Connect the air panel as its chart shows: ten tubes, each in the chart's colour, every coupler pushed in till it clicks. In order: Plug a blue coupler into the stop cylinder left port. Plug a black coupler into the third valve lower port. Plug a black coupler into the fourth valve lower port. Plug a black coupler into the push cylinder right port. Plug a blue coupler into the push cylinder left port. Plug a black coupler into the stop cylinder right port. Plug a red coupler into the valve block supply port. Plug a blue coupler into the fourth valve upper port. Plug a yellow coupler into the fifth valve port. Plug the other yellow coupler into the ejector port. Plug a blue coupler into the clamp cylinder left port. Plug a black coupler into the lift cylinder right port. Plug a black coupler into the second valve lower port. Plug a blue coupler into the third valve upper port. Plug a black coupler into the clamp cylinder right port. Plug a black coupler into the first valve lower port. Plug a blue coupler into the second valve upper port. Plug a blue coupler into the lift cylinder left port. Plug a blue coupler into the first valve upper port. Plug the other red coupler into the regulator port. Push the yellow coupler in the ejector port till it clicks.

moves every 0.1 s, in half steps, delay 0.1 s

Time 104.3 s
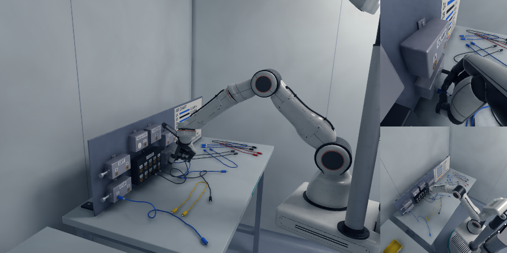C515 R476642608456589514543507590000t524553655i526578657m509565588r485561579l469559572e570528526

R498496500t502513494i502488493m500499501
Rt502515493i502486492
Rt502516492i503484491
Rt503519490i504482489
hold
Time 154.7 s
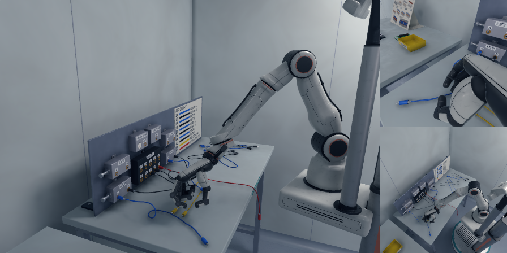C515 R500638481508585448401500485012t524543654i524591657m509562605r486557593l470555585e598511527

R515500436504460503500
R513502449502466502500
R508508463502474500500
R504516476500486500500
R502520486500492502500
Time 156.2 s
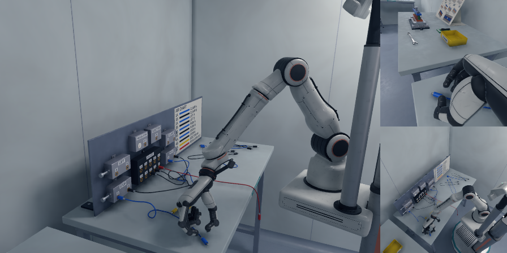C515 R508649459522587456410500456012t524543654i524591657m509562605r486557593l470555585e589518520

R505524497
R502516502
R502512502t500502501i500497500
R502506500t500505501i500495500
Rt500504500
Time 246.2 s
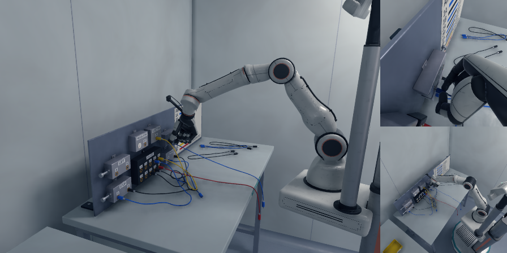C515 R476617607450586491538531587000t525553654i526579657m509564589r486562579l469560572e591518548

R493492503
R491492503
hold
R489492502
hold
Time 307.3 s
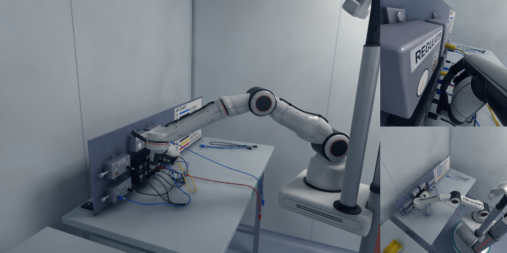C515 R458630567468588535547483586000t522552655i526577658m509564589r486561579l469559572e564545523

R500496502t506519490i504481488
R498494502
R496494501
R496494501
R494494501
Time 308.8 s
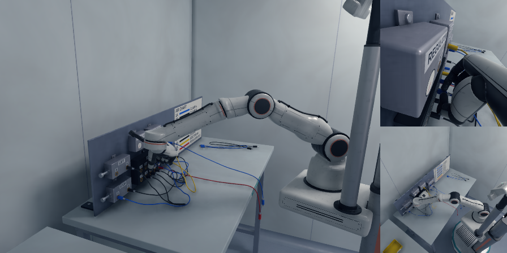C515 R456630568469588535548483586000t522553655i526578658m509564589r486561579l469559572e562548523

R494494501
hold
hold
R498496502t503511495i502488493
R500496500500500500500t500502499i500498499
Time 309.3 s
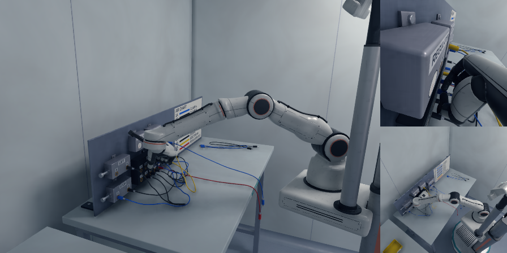C515 R456630568468588535548483586000t522553655i526578658m509564589r486561579l469559572e562548523

R502496500t500499500i500501500
Rt500498500i500501500
Rt500497500i500502500
R504498499t500497500i500502500
R511492496t501493500i499509499m500499505r500498503l501498503
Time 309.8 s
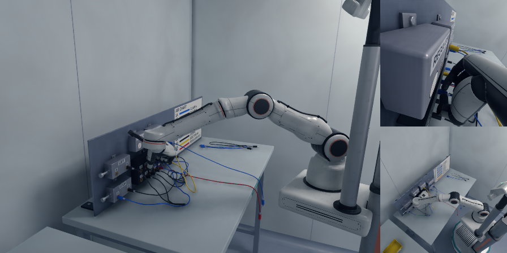C515 R456630568469588535548483586001t521550655i526581659m509564589r486561579l469559572e562548523

R515486493t502491500i499511498m500498510r500498505l500498504
R527478484t502495500i499508499m500498510r500497510l501497508
R536478480i500502499m499500509l500499506
R527482486t502501500m499500506r500500505l501499503
Rr500500503l501500502
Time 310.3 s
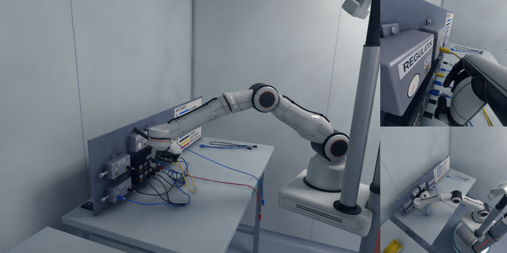C515 R462625565468588535548483586012t524543655i525591657m509562603r486558589l469556580e567540522

Rt501500500m500500502r500500503l501500502
Rr500500503l501500502
Rr500499502l500500503
R506494499r500499502
R515486495m500500501
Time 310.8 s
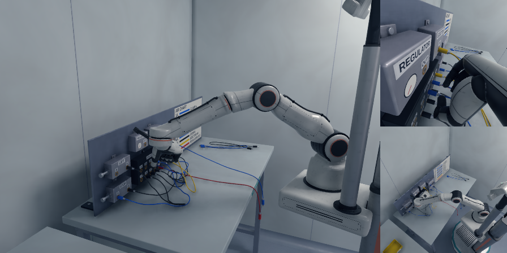C515 R462625565469588535548483586011t525543655i525591657m509561605r486557593l469556584e567540522

R528476491l501500501
R539468497498500500500
R545462508
R549456531494502499500
R554454550492502499500i499499500
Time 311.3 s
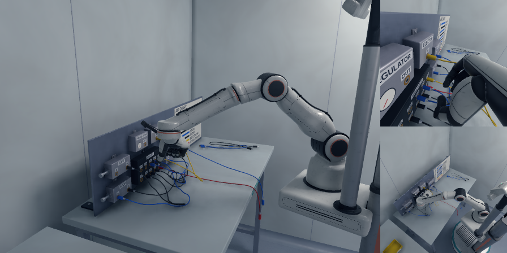C515 R472617566468589533548485586011t525543655i525590657m509561605r486557594l470556584e576528523

R563452570490500500500
R571452581490498500500
R576454588490498500500
R578464591492498501500
R581474595494496501500
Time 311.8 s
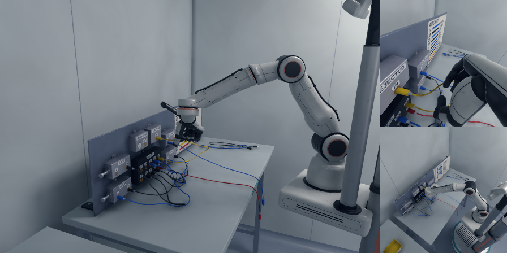C515 R490606588467591524546493589011t525543655i525590657m509561605r486557594l470556585e596512533

R583484598496494501500
R583494598498492502500
R579504595500492502500
R579514595502492500500
R579520595502490500500
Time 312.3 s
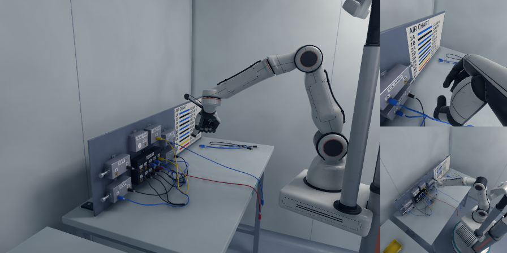C515 R511606614463591518538497592011t525543655i525590657m509561605r486557594l470556585e614505539

R577524595504488501500
R579528595504488503500
R579532593504488503500
R580534591504488503500
R579538593502488502500
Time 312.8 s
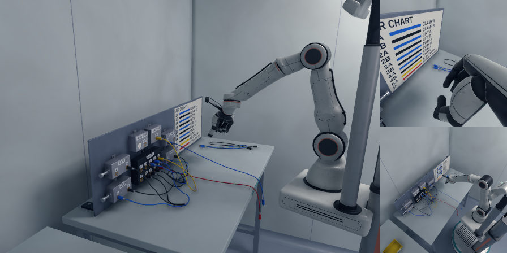C515 R532614640459590514525497597011t525543655i525590657m509561605r486557594l470556585e622503544

R580538591502486502500
R580538591499486504500
R580538587499486504500
R580538587499486504500
R582538587499484504500
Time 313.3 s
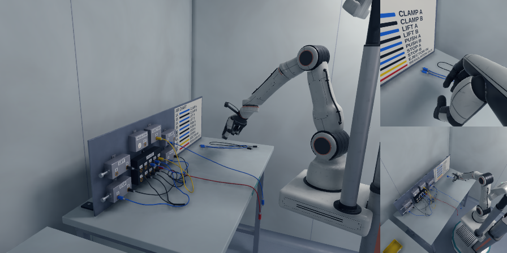C515 R553626664455589505510499599011t525543655i525590657m509561605r486557594l470556585e624507558

R582532589501484506500
R582528589503486507500
R577528584503486505500
R567526572501488504500
R557526559502490502500
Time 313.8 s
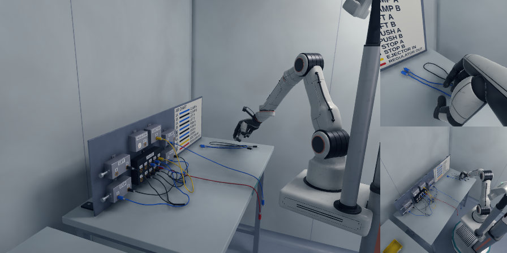C515 R574636685450587497494500600011t525543655i525590657m509561605r486557594l470556585e630515577

R545526542502494500500
R528526525502496500500
R516526515
R505518505
hold
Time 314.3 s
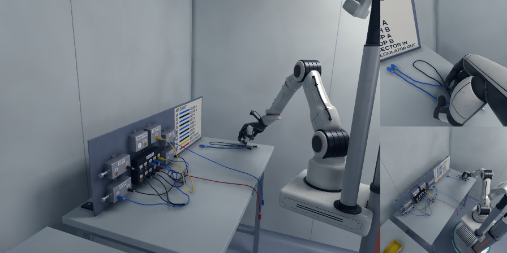C515 R581643692450586495490500599011t525543655i525590657m509561605r486557594l470556585e633521586

hold
hold
hold
hold
R499498496
hold
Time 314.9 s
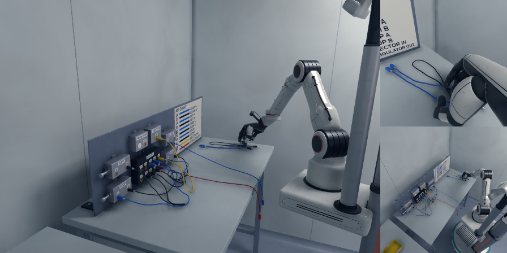C515 R581643692450587495490500600011t525543655i525590657m509561605r486557594l470556585e633521586

R498498498
hold
hold
R482502497
R464506496t500503499i500497499m500501499r500500499l500500499
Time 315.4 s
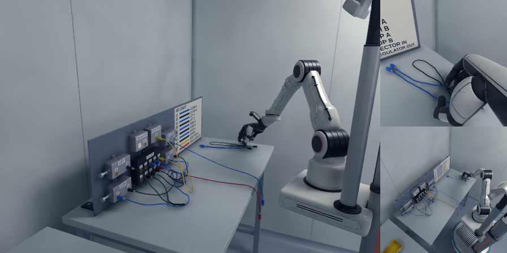C515 R580643692450587495490500600011t525543655i525590657m509561605r486557594l470556585e632522586

R456512494t500502500i500498500m500501500r500500499l500499500
R463516494500500500500t500502499i500498499l500500499
R472522495t499500500i500500501m500500501r500500501l500500501
R486524498i500499500
R494522497t500499500i500500501
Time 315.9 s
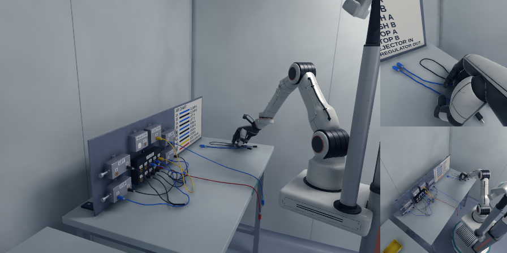C515 R571649691450587495490500600009t524545654i525589657m509562605r486557594l469555585e628525589

R498520498i500500499
R500518498
R502514498t500503500i500496499
Rt500505500i500495500
hold
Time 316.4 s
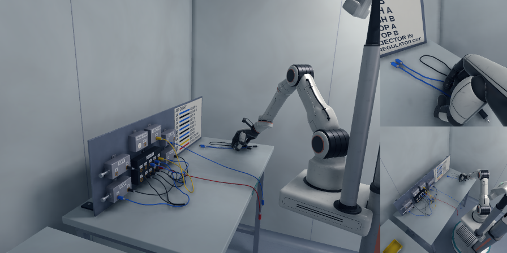C515 R571653691450587495490499599005t525547654i525586656m509562605r486557594l469555585e627527591

R500506498i500495500
Rt499502500i500495500
hold
Rt499503500i500495500
Rt499503501
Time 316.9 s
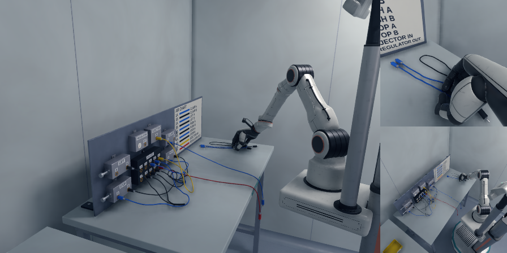C515 R570653691451587496490499600000t525551654i526580657m509562605r486557594l469555585e627527591

Rt499503501i500495500
Rt499503501i500495500
Rt499504501
Rt499504500i501495499
Rt499504500i501495499
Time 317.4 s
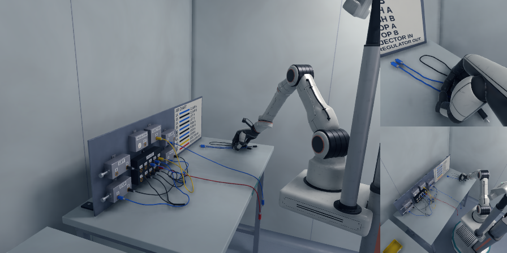C515 R570653691451587496490499600000t525556655i526575657m509562605r486557594l469555585e627527591

Rt499504500
Rt499500500i500499499r500500499
Rt499503499i500496498m500500499r500500498l501500499
Rt499505497i501494496m500500496r500500496l501501496
Rt500507497i502493496m500499495r500500496
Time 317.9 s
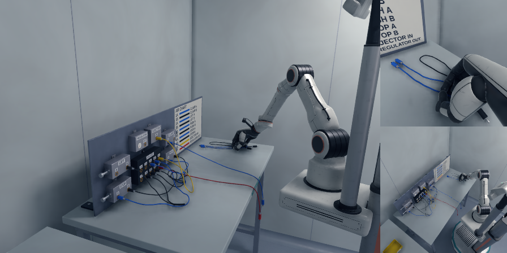C515 R571653691450587496490499600000t525556655i527573657m509562604r486557592l470556583e627527591

Rm500500495r500500496l501501496
Ri501493496m500500495r500500496l501501496
Rm500500496r500500496
Rm500500496r500501496l500501497
Rm500500496r500501496l500501497
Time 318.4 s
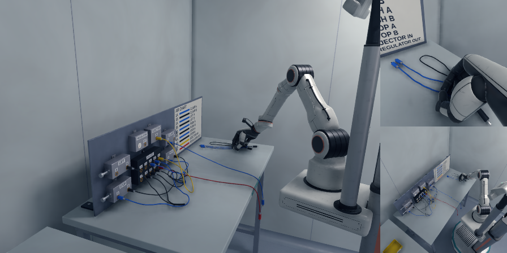C515 R570653691450587495490500600000t526556654i527573657m509561596r486557586l470558577e627527591

Rm500500496r500501496l500501497
R501504496m500500496r500501496l500501497
Rm500501497l500501497
Rm500502498r499502498
R501502496m500502498
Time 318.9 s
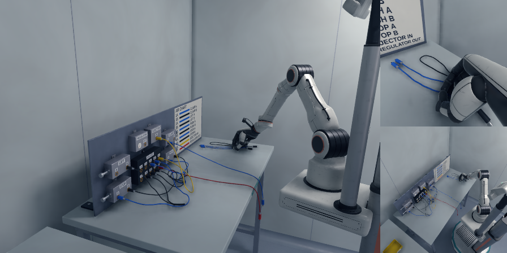C515 R570653691450587495490500600000t526556654i527573657m509563590r486559581l469559573e627527591

R501484496r499502499
R501466496r500502499
R500468498
R500486498t499506497i501494496
Rt500506497
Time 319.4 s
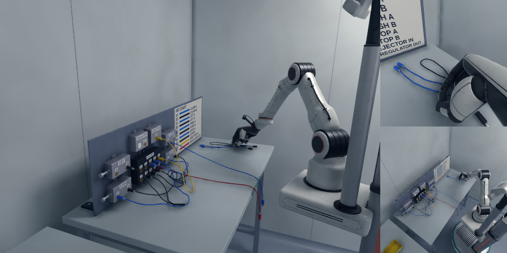C515 R570648691450587495490500600000t525556655i527573657m509564589r486561580l469559572e627524588

Rt499504498i501495497
Rt500503499i501496498m500500502r500500501l501499501
Rm500499503r500499502l501499502
R502490500m500499504r500499503l501499503
R506476503502500502500m500499503r500499503
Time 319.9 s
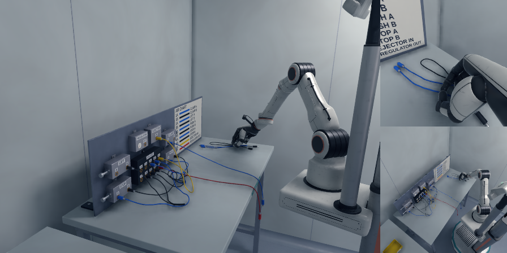C515 R570648691450587495490500600000t526556655i527574657m509563592r486560582l469558574e628524588

R510458504503498505500m500500503l500499502
R511442504503496505500
R515428509503496507500
R516418511503496507500t499503498
R518416511503496507500t499504498m500500499
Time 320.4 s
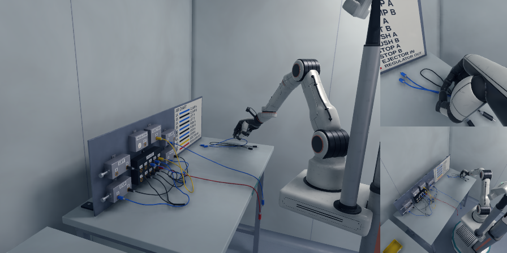C515 R573631694446584497488496599000t526556655i527574657m509563595r486560584l469557576e632519583

R518414511505498507500i501495497m500500498r499500498l501501499
R516412511505498509500t500505498i501494497m500501497r499501497l501501498
R514410511503498509500i501495497m500501497l500501497
R516412513503498507500i501494497m500501497r500501497l500501498
R516412513505498507500t499506497i501494496
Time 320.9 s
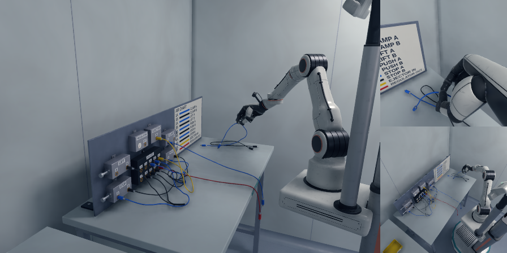C515 R578607698440580499487492599000t526556655i527573657m510564591r485560581l469559573e636514575

R514414513505498507500t499505497
R512412512503498507500t499503498i500496497
R510412512503498507500m500499502r500499502l501499502
R510410510505500507500i501496498m500499503r500499503
R511412508505500507500l501499502
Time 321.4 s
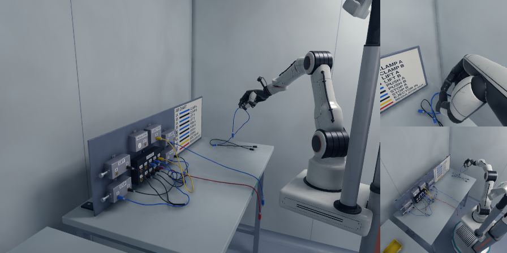C515 R581584702436577501487487598000t525555655i527573657m510563591r486560582l469558574e638511571

R509408506507498509500m499500502
R503410505507498507500m499500502r500500501l501500501
R500412502505500507500
R492410499505500507500l501500501
R483412495505498507500
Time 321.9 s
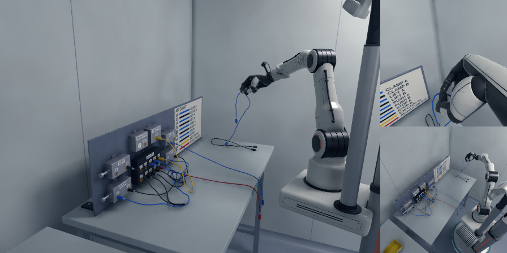C515 R581559704431572505487481597000t526555655i527573657m509563594r486560584l470558576e639509567

R471424489505496507500
R460442485505494507500t499504498
R458456485505494505500
R466470486
R478482488502498502500
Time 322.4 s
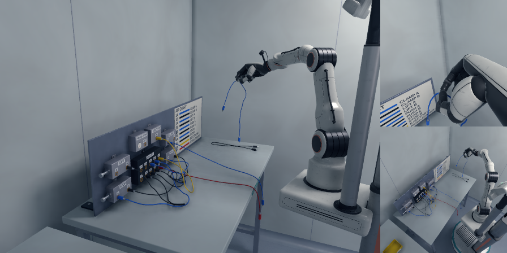C515 R571544701428569505484477596000t526556655i527573657m509563594r486560584l470558576e637508564

hold
hold
R502498498500500502500m500500501
hold
hold
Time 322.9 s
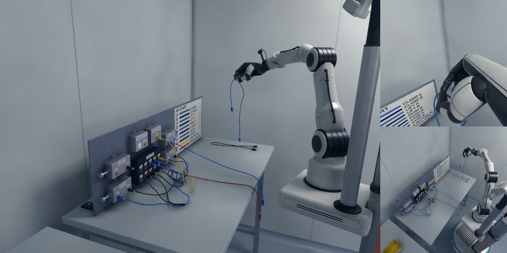C515 R570543700427568504484477596000t526556655i527573657m509563594r486560584l470558576e637507564

hold
Rr500499501
hold
hold
hold
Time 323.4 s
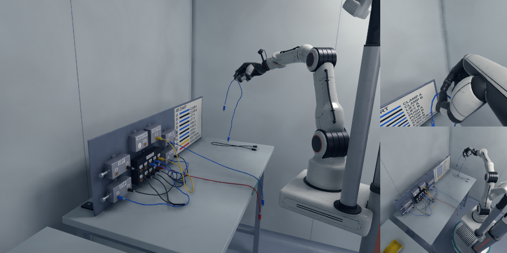C515 R570544700427568504484477596000t526556655i527573657m509563595r486559585l470558576e637508564

hold
hold
R485494491500498500500
R468492486500496502500
R449488479502494502500
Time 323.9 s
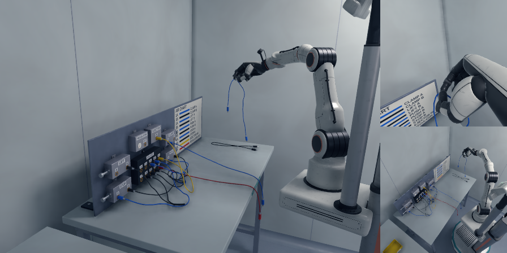C515 R566543699426568503483477596000t526556655i527573657m509563595r486559585l470558576e636507564

R434488472501494504500
R421490464501492504500
R415498461499490506500
R414508457497490506500
R417522451497490504500
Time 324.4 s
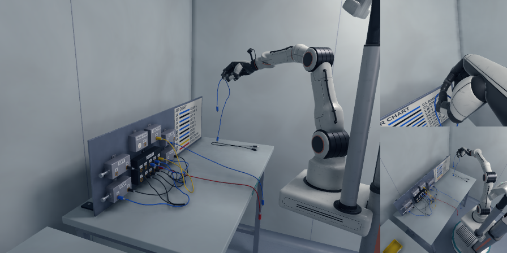C515 R545542690424565497476477594000t526555655i527573657m509563595r486559585l470558576e632507562

R426534447497488504500m500500499r500501499
R439546445496488501500
R459560444494488499500r500501498l500500499
R478570441494488497500m500500499
R498574443495486495500
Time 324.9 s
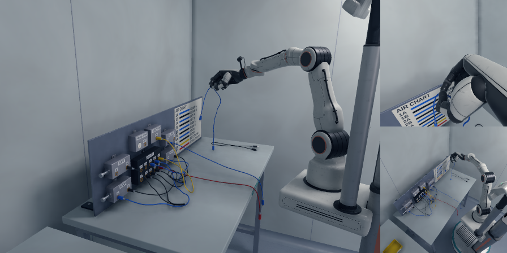C515 R530557674425565486466480592000t526555655i527573657m509563594r486560583l469558575e629507560

R512578441495486493500t500505498i501495497m500500498r499500498l500501499
R520578445497488493500t499504498
R526578446497488491500i500496498
R529576448498488489500m500500501r500500501l501500501
R531578449500486490500
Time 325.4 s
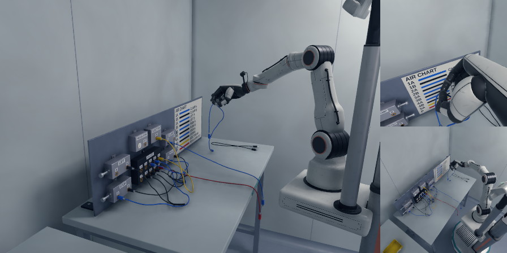C515 R535579659432570476454485588000t525556655i527573657m509563592r485560582l469559574e631505557

R532578447500486490500t499505498i501495497m500501500r500501500l501500500
R531574449500488490500i501494497m500501498r500501498l500500498
R532576447500490490500t500506497r500501497l500501498
R532576447502490488500t500507497i502493496m500500498
R532576447502488488500t499506497i501494496
